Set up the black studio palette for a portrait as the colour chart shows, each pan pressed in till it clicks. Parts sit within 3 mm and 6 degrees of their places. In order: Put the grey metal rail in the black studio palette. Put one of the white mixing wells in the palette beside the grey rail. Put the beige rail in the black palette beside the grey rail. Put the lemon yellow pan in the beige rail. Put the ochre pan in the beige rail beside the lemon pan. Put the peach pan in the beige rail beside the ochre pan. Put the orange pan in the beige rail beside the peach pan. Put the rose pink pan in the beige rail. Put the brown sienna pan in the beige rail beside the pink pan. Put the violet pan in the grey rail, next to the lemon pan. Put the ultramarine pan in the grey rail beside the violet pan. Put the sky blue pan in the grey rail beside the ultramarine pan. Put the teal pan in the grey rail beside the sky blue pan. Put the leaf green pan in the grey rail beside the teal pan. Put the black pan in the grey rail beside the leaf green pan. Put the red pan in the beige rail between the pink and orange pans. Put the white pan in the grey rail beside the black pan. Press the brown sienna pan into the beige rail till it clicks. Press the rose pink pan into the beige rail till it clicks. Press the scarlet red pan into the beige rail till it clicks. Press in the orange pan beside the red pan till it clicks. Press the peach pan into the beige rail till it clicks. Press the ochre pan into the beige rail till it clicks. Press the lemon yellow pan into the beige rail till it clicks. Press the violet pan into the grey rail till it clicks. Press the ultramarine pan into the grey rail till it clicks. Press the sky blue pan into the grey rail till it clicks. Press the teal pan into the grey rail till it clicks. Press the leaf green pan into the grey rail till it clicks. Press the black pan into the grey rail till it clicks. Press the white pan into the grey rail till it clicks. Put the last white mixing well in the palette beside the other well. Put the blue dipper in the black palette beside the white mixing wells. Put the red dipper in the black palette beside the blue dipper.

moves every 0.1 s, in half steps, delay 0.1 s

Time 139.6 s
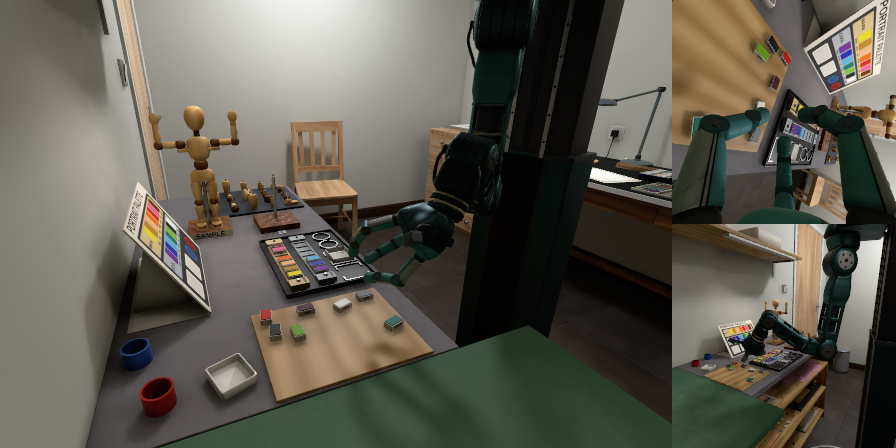C521 R514571393430566526483449584038t500472652i524514652m477513652e576554444

R529526484466560472500
R526532485466560472500
R523538488466558472500
R518542493468554473500
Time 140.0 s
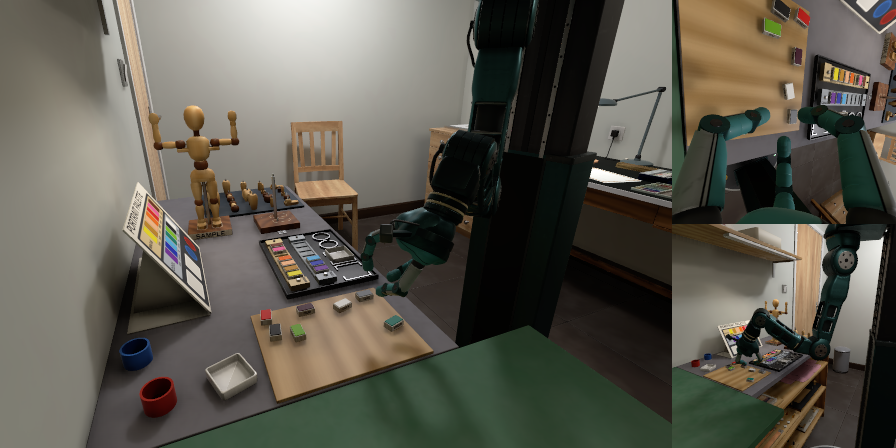C521 R520577390458585532514471595038t500472652i524514652m477513652e574554440

R511540496475542478500
R505534498482530486500
R503520499
hold
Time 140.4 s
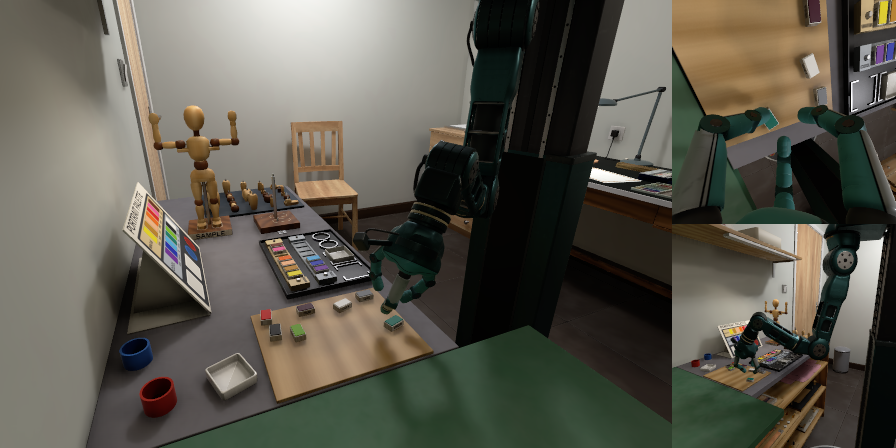C521 R523584389477594527536482592038t500472652i524514652m477513652e573554441

R500500500500500500500
R500500500
hold
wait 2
R500518500
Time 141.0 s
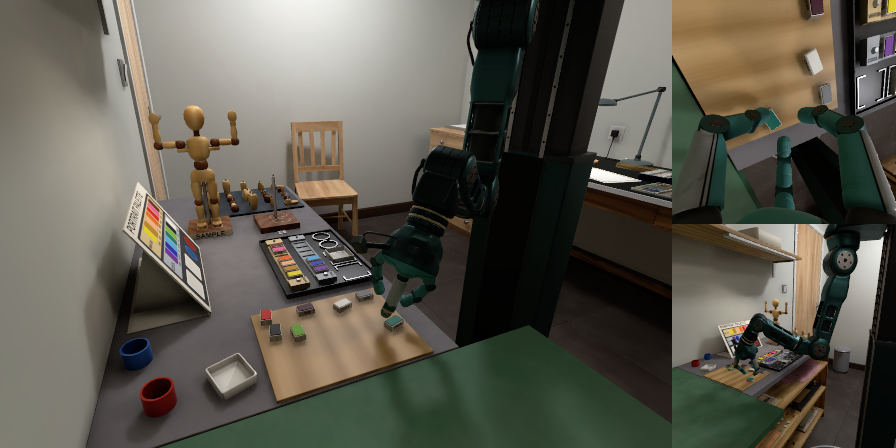C521 R523585389478594526537483591038t500472652i524514652m477513652e574554442

R501534498t500502500i498499500m502499500
R500534500t500508500i496498500m504498500
R498518499t500507500
R498508499i496498500m504498500
